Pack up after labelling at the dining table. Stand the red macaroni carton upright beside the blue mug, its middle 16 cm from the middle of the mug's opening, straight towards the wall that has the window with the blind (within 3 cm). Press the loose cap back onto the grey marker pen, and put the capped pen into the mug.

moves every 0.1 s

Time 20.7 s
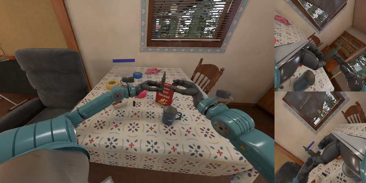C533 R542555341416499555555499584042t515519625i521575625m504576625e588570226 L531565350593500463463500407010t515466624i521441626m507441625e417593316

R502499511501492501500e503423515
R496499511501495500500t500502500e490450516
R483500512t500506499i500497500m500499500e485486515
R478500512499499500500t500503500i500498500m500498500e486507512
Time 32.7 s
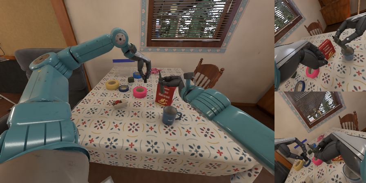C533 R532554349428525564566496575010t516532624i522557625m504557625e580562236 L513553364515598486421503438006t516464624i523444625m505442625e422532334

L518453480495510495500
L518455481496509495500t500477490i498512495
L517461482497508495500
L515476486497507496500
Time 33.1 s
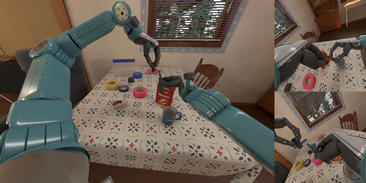C533 R531551349427525564565496576010t516532624i522557625m504557625e580558236 L520530355519596478414506449006t516464624i523444625m505442625e428518333

L512497492
L508508497499501499500
hold
hold
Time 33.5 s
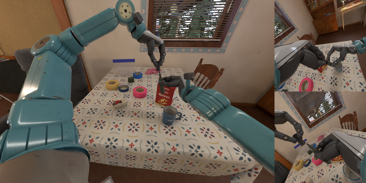C533 R531551349427525564565496576010t516532624i522557625m504558625e580558236 L523530352520595476413506452006t516464624i523444625m505442625e429516333

hold
hold
hold
L501500502497501501500
L503500504495501502500t500478491m501514493
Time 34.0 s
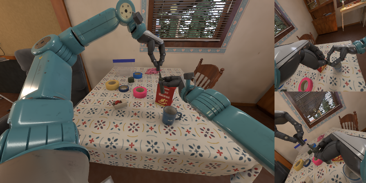C533 R531550349427525564565496576010t516532624i522557625m504558625e581558236 L524530353519594473412504452006t516464624i523444625m505442625e430516333

L504501505493501502500
L503501505492501502500
L502501506492501503500
L503500506492501503500
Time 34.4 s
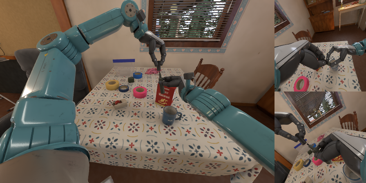C533 R531551349427525564565496576010t516532624i522557625m504558625e581558236 L525530355515591462412496453007t515465624i524445625m507442625e435514334

L504500506492501503500t500476490i498510496m499513493
L504501506492501503500
L503501505493501502500
L502501503495501501500
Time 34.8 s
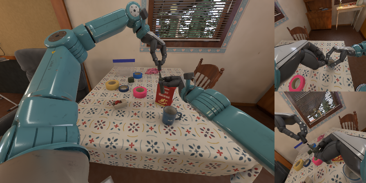C533 R531551349427525564565496576010t516532624i522557625m504558625e580558236 L526530356512587452411488456006t513465624i524446624m508440626e440512335

L501500501497501501500t503477491m498516493
hold
hold
hold
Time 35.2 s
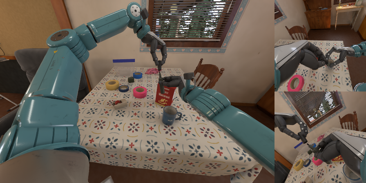C533 R531551349427525564565496576010t516532624i522557625m504558625e580558236 L526530356511586451411486456006t512465624i524446624m508440626e442512336

Lt505477491i498508497m497516492
hold
hold
L500501500503500500500
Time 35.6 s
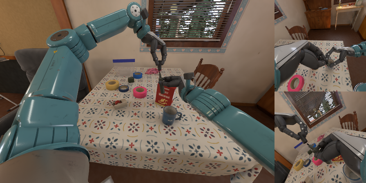C533 R531551349427525564565496576010t516532624i522557625m504558625e581558236 L526530356511587451411486456006t515465624i524446625m506441625e442512336

Ri497476488 L500502500505500500500
L500502500506500500500
L501502500505500500500t503477491i497509496m500515492
L501504500503500500500
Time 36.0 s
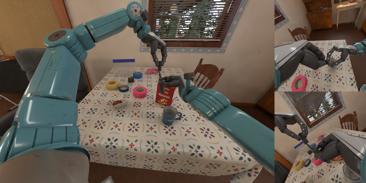C533 R531551349427525564565496576010t515532624i523557625m504558626e581558236 L526531357511590458411490456006t515465624i524445625m506442625e440512335

L502505499
L502505499
L502505500
L502506500
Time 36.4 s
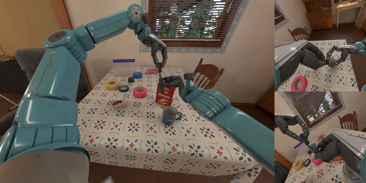C533 R532551349428525564565496576010t514533624i523557625m504558626e581558236 L527533357511590458411490456007t515465624i523445625m507442625e440513335

L502506500
L503506500499501501500
L503506500498501503500
L503506500497502504500
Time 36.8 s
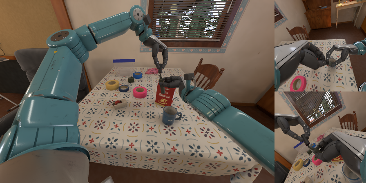C533 R532551349428526564565496575010t513533624i523556625m504559626e581558236 L528534357508589456411487457007t515465624i523445625m507441626e442512336

L502506500497502503500
Rt509529488m501492497 L501505498501500499500
L499505496505497495500
L496504495509495492500
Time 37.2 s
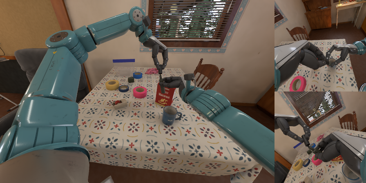C533 R532552349428526564566496575010t512533624i523556625m505560626e581558236 L528535356511590459411491455007t515465624i524445625m507441626e441513336

R497496500501500500500t511529487m500491496 L495505494512494491500
L495506493512494490500
L496506493512494490500
L497507494511494491500t503477491m498517490
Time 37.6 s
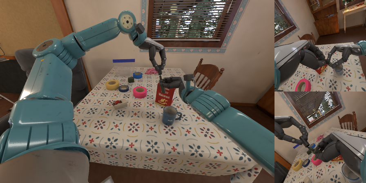C533 R532552349428526565566496575010t511533624i523555625m504560627e581558236 L526535354527593476415511448007t515465624i524445625m507440626e429519334

Rt514530487 L498508494509495492500
L499508496506497495500
hold
hold
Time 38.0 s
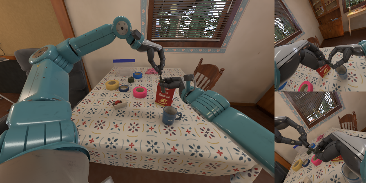C533 R532552349428526565566496575010t511533623i523555625m504561627e581559236 L526536353534593483418520446006t514464624i523445625m505440626e424524333

Rt516530487i497478488m500489495
L501506499
L500500500t505478491m500519489
Rt517530486i499479489 L499495502
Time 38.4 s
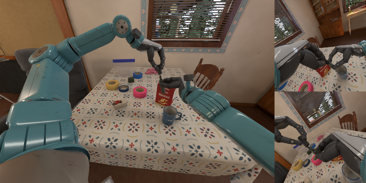C533 R532552349428526564566495575010t512532624i520555625m504559626e581558236 L525534354534593483418520446007t514465624i524445625m510440626e424523333

L499494503498501502500
L500496503497502503500
Rm501494497 L502499503496502503500t504475491i498507497m495517491
L502500502496502504500
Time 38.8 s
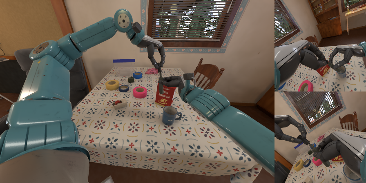C533 R531550349428525564565495576009t520532624i520557625m504555624e580558236 L525533355530593478416515447008t517467624i523446624m510442624e426520333

Rt507531487i500477489m500498500 L502499503496502504500t502477492i499506498m495514493
L502497502496502504500t501481494i500504499m495512494
L502497502495502503500
Rt505530487m500498499 L501498502495502504500t500483494i499505498
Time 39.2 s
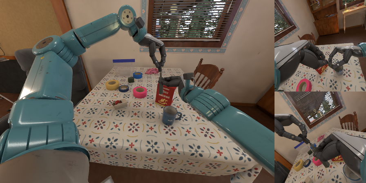C533 R531550349428525564565495575009t520532624i519557625m504555625e580558236 L526532356524593471414507449007t519465625i524445625m506443624e430517334

L501498503496501503500t499483494
L501497502497501503500
Rt503530487 L501498501
hold
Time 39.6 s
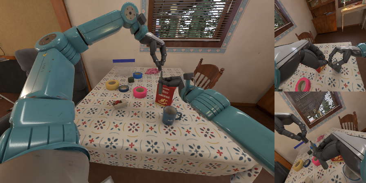C533 R531551349428525564566495575009t522532624i518558625m504554625e580558236 L526531356520593468413502450006t519465625i524444625m505443624e433514334

Rt500529487m500500499 Lt497483494i498506498
hold
hold
Rt500529488 Lt497482493i499507497
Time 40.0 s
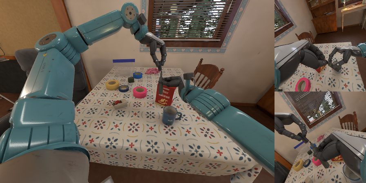C533 R531551349428525564566495575009t520533624i518558625m504556624e580558236 L526531356520593468413502450007t518465625i523444625m505443624e433514334

Lt498481493
Lm500512494
Lt498480492
Lt498479492
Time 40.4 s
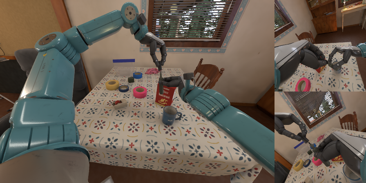C533 R531551349428525564566495575010t517533624i518558625m504557625e580558236 L526531356520593468413502450007t517466625i524445624m506443624e433514334

Rt502529488i501475488m501497499 Lm499513494
Lt499478491
Li498507498m499514493
Lt500477491
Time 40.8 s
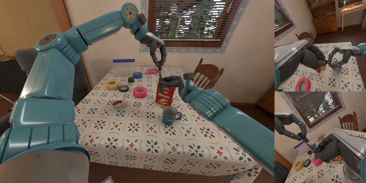C533 R531551349428525564566495575010t514533624i521557625m505559626e580558236 L526531356520593468413502450006t516464624i524445625m504442625e433514334

Li498508497
Rm500494498 Lm501515492
Lt499477491
hold
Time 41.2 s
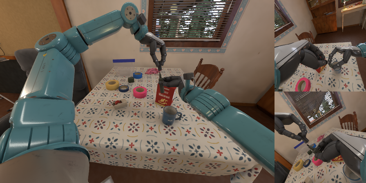C533 R531551349428525564566495575010t514533624i521557625m505559626e580558236 L526531356520593468413502450006t516465624i524446625m505442625e433514334

hold
hold
Rt506528489i498478489
Rt506526490i498479490m500495498
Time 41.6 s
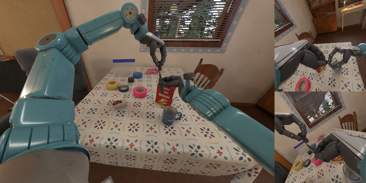C533 R531551349428525564566495575010t514532624i522556625m505559626e580558236 L526531356520593468413502450006t515465624i524446625m505442625e433514334

Rt506524491i498480491
Rt506523491i497482491m500496498
hold
Rt505522492i495483492
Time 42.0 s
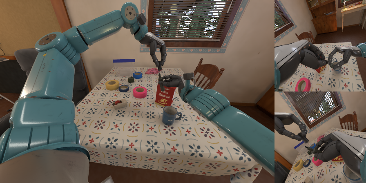C533 R531551349428525564566495575011t514531624i528553624m505561626e580558236 L526531356520593468413502450006t515465624i524446625m505442625e433514334

Rt505523492i492486493m500494498
Rt506523492
hold
Rt507522492i497485493
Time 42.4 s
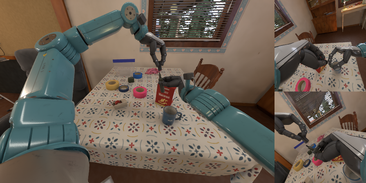C533 R531551349428525564566495575011t514531624i522555624m505559626e580558236 L526531356520593468413502450006t515465624i524446625m505442625e433514334

Rm500497499
hold
hold
hold
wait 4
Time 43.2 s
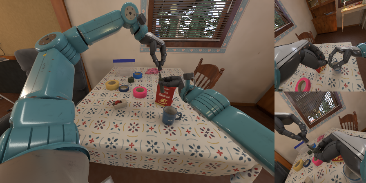C533 R531551349428525564566495575011t515531624i521556625m505559626e580558236 L526531356520593468413502450006t515465624i524446625m505442625e433514334

Lt498476490
hold
hold
hold
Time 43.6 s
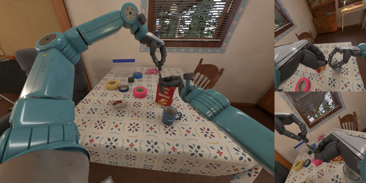C533 R531551349428525564566495575011t515531624i521556625m505559626e580558236 L526531356520593468413502450006t514465624i524446624m505442625e433514334

hold
hold
hold
hold
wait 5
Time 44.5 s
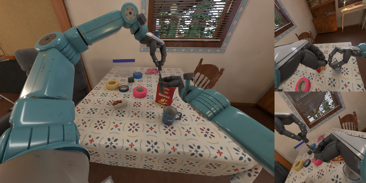C533 R531551349428525564566495575011t515531624i521556625m505559626e580558236 L526531356520593468413502450006t514465624i524446624m505442625e433514334

L500498497500501502500t501477490
L500496495501501504500
L501497494502502505500
L501499495502502505500
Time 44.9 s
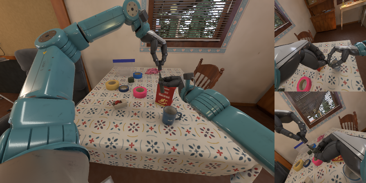C533 R531550349428525564566495575011t515531624i521556625m505559626e580558236 L526530354515594469412498452006t514465624i524446624m505442625e435512334

L501500497502502505500
L501500497502502506500
L501500497502502506500
Rt507522492i499485493 L501500497502502505500
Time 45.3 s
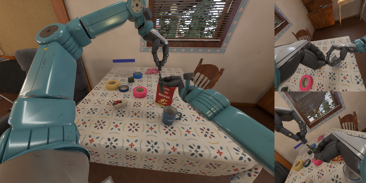C533 R531551349428525564566495575011t515531624i521556625m505559626e580558236 L526530353506596472411492454006t514465624i524446624m505442625e438509333

hold
hold
hold
hold
hold
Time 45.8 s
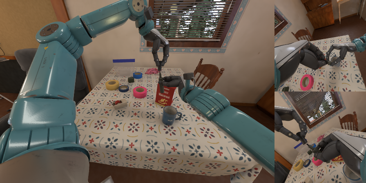C533 R531551349428525564566495575011t517532624i523556625m505559626e580558236 L526530353505596472411491455006t514465624i524446624m505442625e439508333

L500502502498500500500
L500503503495500500500
L501504502
L502504501
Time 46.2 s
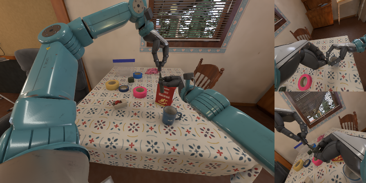C533 R531551349428525564566495575011t517532624i523557625m505559626e580558236 L526531354505595468411489455006t514465624i524446624m505442625e440509333

L501504500t502477491i498508497
L501504500
L502504500
L502503500
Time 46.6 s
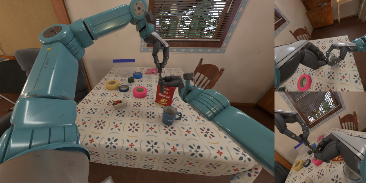C533 R531551349428525564566495575011t517532624i523557625m505559626e580558236 L527533354505595468411489455006t515465624i524446625m505442625e440509334

hold
hold
hold
L501502501
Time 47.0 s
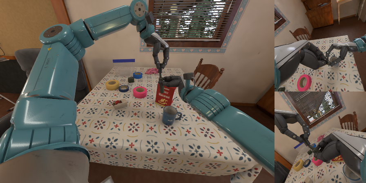C533 R531551349428525564566495575011t517532624i523557625m505559626e580558236 L527533354505595468411489455006t515465624i524446625m505442625e440509334

L502503501499500500500
Rt504521493i497483493 L503504501498501501500
L503503501497501502500
L502503501497501503500
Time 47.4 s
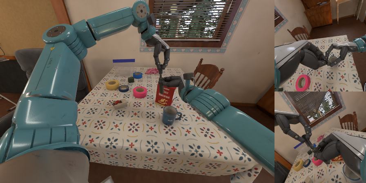C533 R531551349428525564566495575011t517532624i521557625m505558626e580558236 L528534354503594466411487456006t515465624i524446625m505442625e442509334

L501503500497501503500
L500503499501500500500
L498503497505498496500e486508501
L495503495509496492500
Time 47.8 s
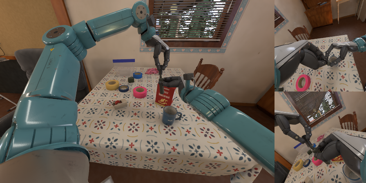C533 R531551349428525564566495575011t516532624i520557625m505558626e580558236 L528535354505595468411490455006t515465624i524447624m505442625e441510334

L495503494511496490500
L495503494512496489500
L495504493512496489500
L495504493511496490500
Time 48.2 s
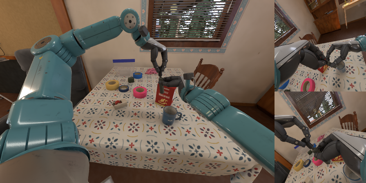C533 R531550349428525564565495575011t516532624i520557625m505558626e580558236 L526537352521597486414512450006t515465624i524447624m505442625e429517333

L497503494509497492500
L499501497505498495500
hold
hold
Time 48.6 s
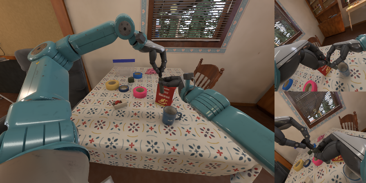C533 R531551349428525564565495575011t516532624i520557625m505558626e580558236 L526537351528596493417520448006t515465624i524446625m505442625e425521333

hold
L500502499
Rt504521493 L501505499i497509496
L501506499
L501506499
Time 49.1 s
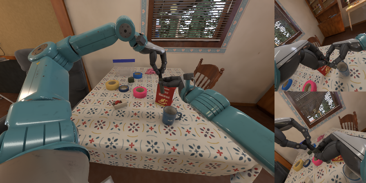C533 R531551349428525564566495575011t515532624i520557625m505558626e580558236 L527539351528596493417520449006t515465624i523446625m505442625e425521333

L501506499
L502507499
L502508499
L502509498t502476490i499508496
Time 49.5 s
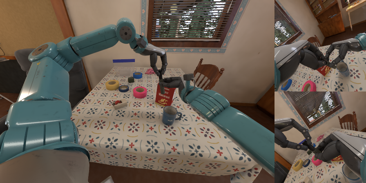C533 R532552349428526565566496575011t513532624i520557625m505559626e580558236 L527540350528596493417520448006t514465624i522446624m505442624e425522333

L501510498
L501511499
L502512499
R500500500500500500500t509521492i500484493 L500499500500500500500
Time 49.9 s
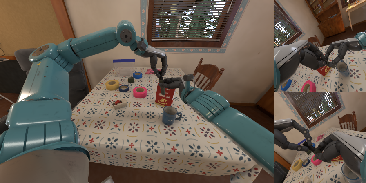C533 R532552349428526565566496575011t512532624i520557625m505559626e581559236 L528542350528596493417521449006t515466624i523447624m505442624e424522333

hold
hold
L500502500
hold
hold
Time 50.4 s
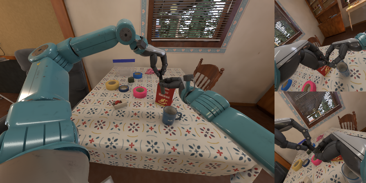C533 R532552349428526565566496575011t514532624i521557625m505559626e581559236 L527541350528596493417521449006t515465624i523447624m505442624e424522333

L499498501499500501500
L498495501
hold
L499498500
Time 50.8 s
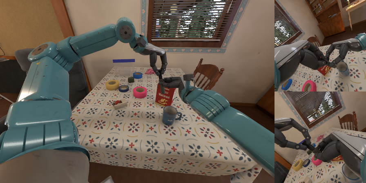C533 R532552349428526565566495575011t515532624i522557625m505559626e580558236 L527540351527596493417520448006t515465624i523447624m505442624e425521333

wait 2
Rt503511497i499492497m500498499
Rt499500500i500499500m500500501
Rt500499500i500501500m500501500
Rt500499500i500502500m500502500
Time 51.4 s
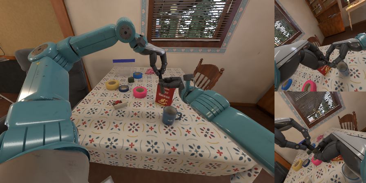C533 R532552349428526565566496575014t515530624i522558625m505559627e580558236 L527540351527596493417520448006t515465624i523447624m505442624e425522333

Rt500499499i500502499m500503499
R500500500t500498500i500503500m500504500 L500499500
Rt500492500i500510500m500510500
Rt499488500i500513501m500511500
